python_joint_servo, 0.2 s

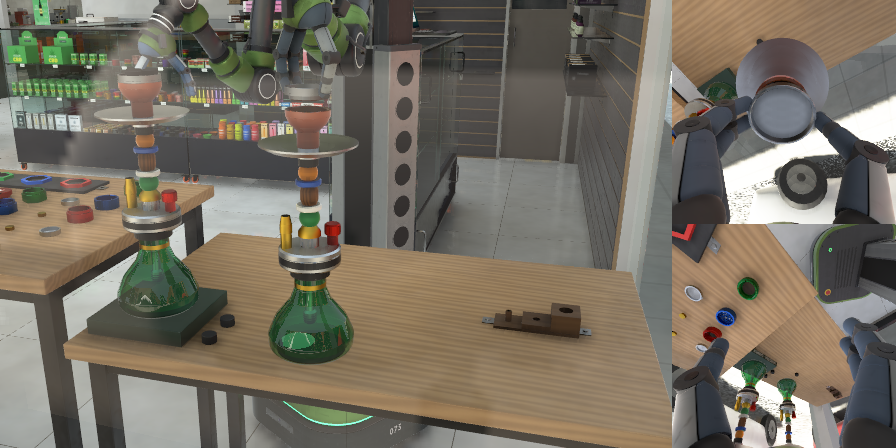R joints -12 4 135 -4 -98 -161, 466 -122 1063, 2 17 -98, -100 9 0, 126, tips 0 -72 145, 12 71 146, -12 71 147. L joints 32 45 85 -34 -103 -139, 574 601 1150, 0 0 -100, 1 100 0, 64, tips 0 40 145, 12 -41 147, -12 -42 147. Torso joints 677. Base. Camera 1227 1457 1277, -61 -73 -31, -77 64 0
right.servo_j([-0.209, 0.071, 2.363, -0.065, -1.718, -2.810])
right.gripper.move(0.126)
right.move_thumb(0.000, -0.072, 0.145)
right.move_index(0.012, 0.071, 0.146)
right.move_middle(-0.012, 0.071, 0.147)
left.servo_j([0.562, 0.793, 1.483, -0.588, -1.803, -2.427])
left.gripper.move(0.064)
left.move_thumb(0.000, 0.040, 0.145)
left.move_index(0.012, -0.041, 0.147)
left.move_middle(-0.012, -0.042, 0.147)
torso.move(0.677)
base.move(0.000, 0.000, 0.000)

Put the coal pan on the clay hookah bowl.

left.servo_j([0.560, 0.792, 1.488, -0.589, -1.807, -2.429])
left.gripper.move(0.050)
left.move_thumb(0.000, 0.024, 0.143)
left.move_index(0.012, -0.025, 0.145)
left.move_middle(-0.012, -0.027, 0.145)
